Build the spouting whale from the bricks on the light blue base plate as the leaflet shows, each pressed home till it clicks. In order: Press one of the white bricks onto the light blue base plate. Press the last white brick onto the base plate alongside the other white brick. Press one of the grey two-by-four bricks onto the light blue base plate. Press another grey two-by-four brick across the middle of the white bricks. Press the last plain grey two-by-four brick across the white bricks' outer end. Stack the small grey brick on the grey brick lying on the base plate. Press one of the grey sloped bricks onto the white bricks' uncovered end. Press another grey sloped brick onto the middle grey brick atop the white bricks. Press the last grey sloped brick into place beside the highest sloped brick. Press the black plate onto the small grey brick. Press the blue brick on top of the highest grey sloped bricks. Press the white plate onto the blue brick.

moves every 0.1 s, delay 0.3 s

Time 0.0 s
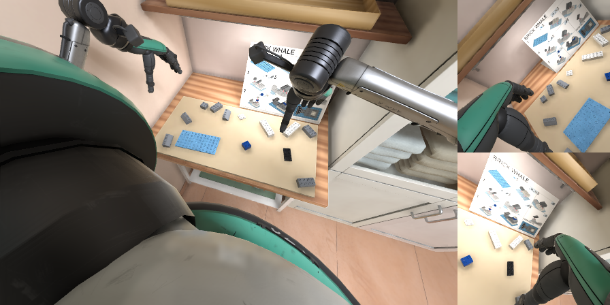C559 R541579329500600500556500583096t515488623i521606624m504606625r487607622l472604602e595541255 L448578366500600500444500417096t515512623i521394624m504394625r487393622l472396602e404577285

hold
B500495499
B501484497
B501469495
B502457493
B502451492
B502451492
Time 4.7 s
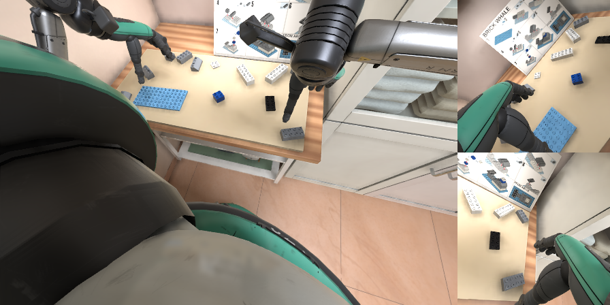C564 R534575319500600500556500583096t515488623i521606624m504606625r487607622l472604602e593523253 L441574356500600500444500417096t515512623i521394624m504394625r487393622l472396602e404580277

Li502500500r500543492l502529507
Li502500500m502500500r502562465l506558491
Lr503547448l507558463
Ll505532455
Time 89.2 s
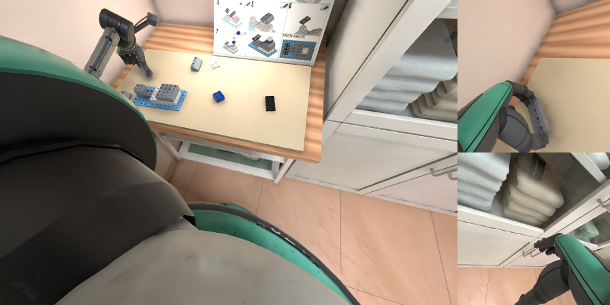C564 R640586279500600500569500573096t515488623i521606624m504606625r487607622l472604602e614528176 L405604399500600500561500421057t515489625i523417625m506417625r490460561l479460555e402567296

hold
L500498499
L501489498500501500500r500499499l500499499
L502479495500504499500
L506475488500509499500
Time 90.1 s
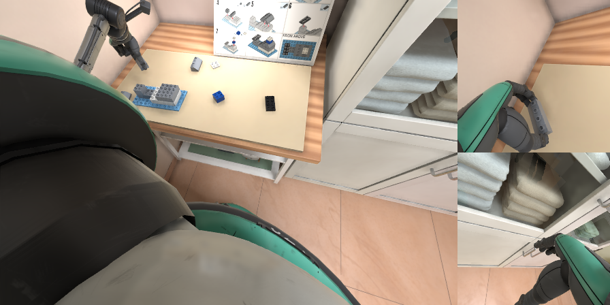C564 R640586279500600500569500573096t515488623i521606624m504606625r487607622l472604602e614528176 L406595397501600500556500417057t515489625i523417625m506416625r490459557l478459552e401566295

L512498476499518499500e495507478
L512500476499518499500e496506478
L512500476500517499500e498507478
L512499476500517499500
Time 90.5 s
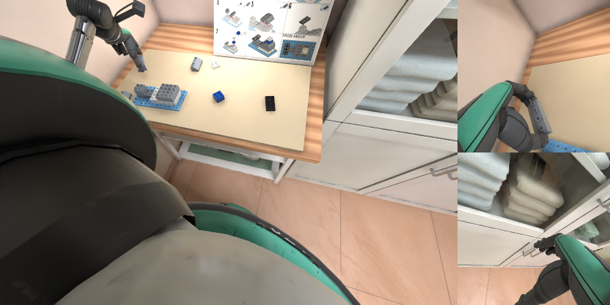C564 R640586279500600500569500573096t515488623i521606624m504606625r487607622l472604602e614528176 L412590387501600500535500406057t515489624i523417625m506416625r490458556l478458551e399570286

L512500476499517499500
L512501477499517499500
L512503477499517500500
L511508479499516500500
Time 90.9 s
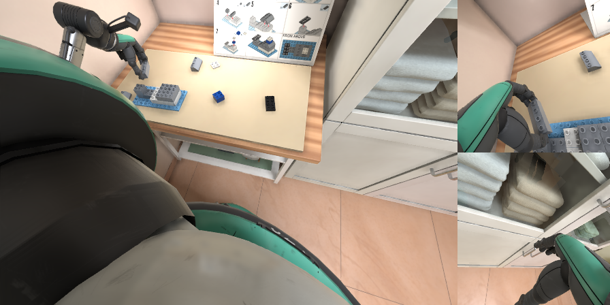C564 R640586279500600500569500573096t515488623i521606624m504606625r487607622l472604602e614528176 L417590377501600500510499400057t515489624i523417625m506416625r490458556l478458551e397573276

L509513482500513499500
L506517489500508499500
L503517495
L501511499
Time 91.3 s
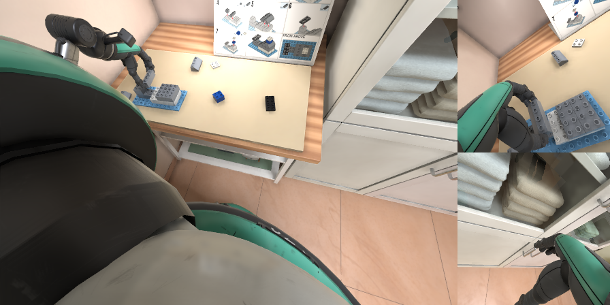C564 R640586279500600500569500573096t515488623i521606624m504606625r487607622l472604602e614528176 L422592367501600498485498401057t515489624i523417625m506416625r490458556l478458551e397575269

L500504500
hold
hold
L501501500
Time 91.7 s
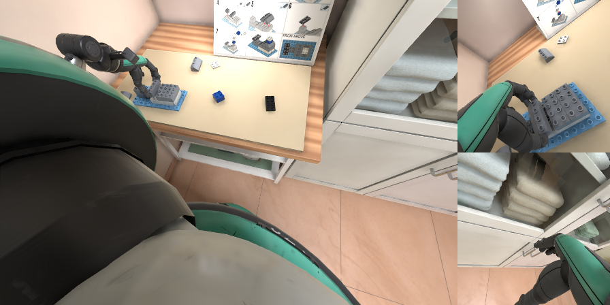C564 R640586279500600500569500573096t515488623i521606624m504606625r487607622l472604602e614528176 L423598364502600498478499402057t515489624i523417625m506416625r490458556l478458551e399577264

L502503500
L503504500
L503504500
L502503500501500499500
L501503500
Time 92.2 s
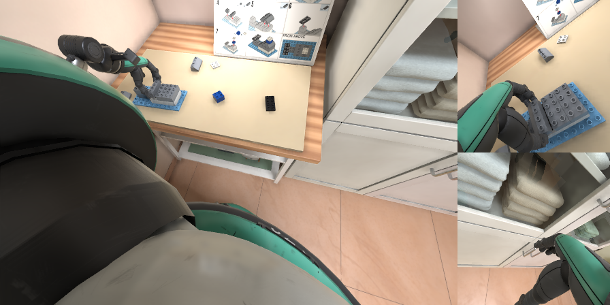C564 R640586279500600500569500573096t515488623i521606624m504606625r487607622l472604602e614528176 L424599364502600498478498402057t515489624i523417625m506416625r490458556l478458551e399577264

L500503500
L500502500
L500502499
hold
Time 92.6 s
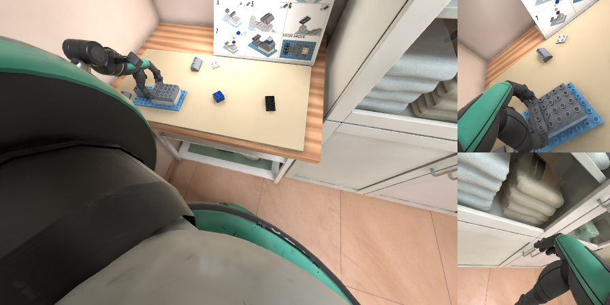C564 R640586279500600500569500573096t515488623i521606624m504606625r487607622l472604602e614528176 L425601364502600499478499402057t515489624i523417625m506416625r490458556l478458551e400578263

L500501500
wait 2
L500504500
L500506500
L500509499
L500512500
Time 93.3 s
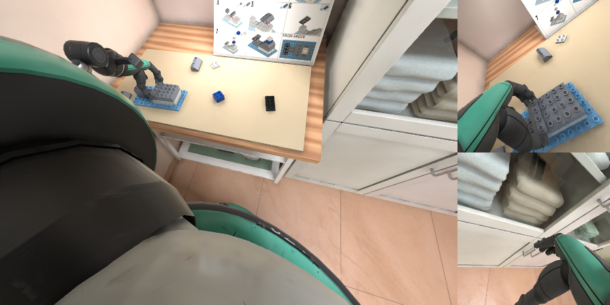C564 R640586279500600500569500573096t515488623i521606624m504606625r487607622l472604602e614528176 L425601364502600499478500402057t515489624i523417625m506416625r490458556l478458551e400578263

L500515500
L500516499
L499514499
hold
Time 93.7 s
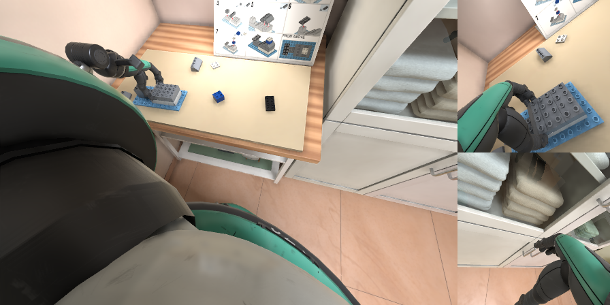C564 R640586279500600500569500573096t515488623i521606624m504606625r487607622l472604602e614528177 L425602365502600500478501402057t515489624i523417625m506417625r490458556l478458551e400578263

hold
L499508499t502477497i499512499m500511498
L499503499t500499500i500500501m500501500
L500503499t500501500i500499500m500499500
L500502499t500501500i500499500m500499500
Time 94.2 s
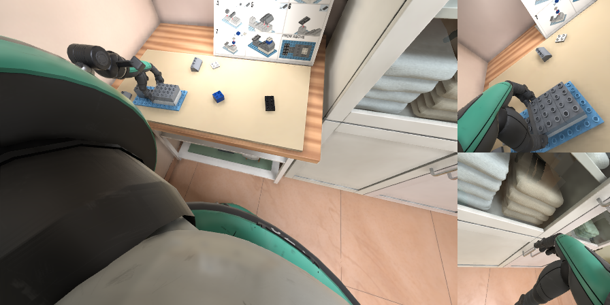C564 R640586279500600500569500573096t515488623i521606624m504606625r487607622l472604602e614528177 L424602365502600500479501402057t514489624i523418625m506417625r490458556l478458551e400578263

Lt500501500i500499500m500499500
L500499500t500502500i500498500m500498500
L500490500t500508500i500492500m500492501r500500503l501502502
L497479500t500511500i500486500m500485501r500501504l500501503
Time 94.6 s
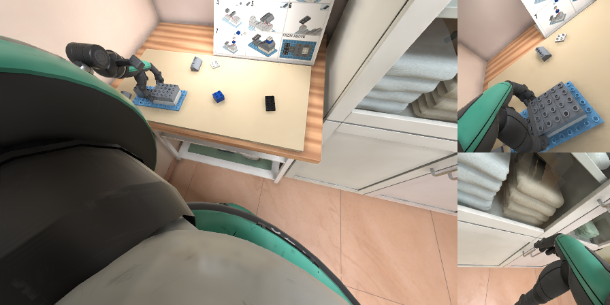C564 R640586279500600500569500573096t515488623i521606624m504606625r487607622l472604602e614528176 L425602364502600499478500402062t514492624i523415625m506415625r490458556l478458551e400578263

L484474500500498501500t500510500r501503505l501502506
L469476499500496501500i500496500m500495500r500501505l500500504
L457485499500494501500m500502499r500500504l500500502
L451494499500494501500r500499503l500500502
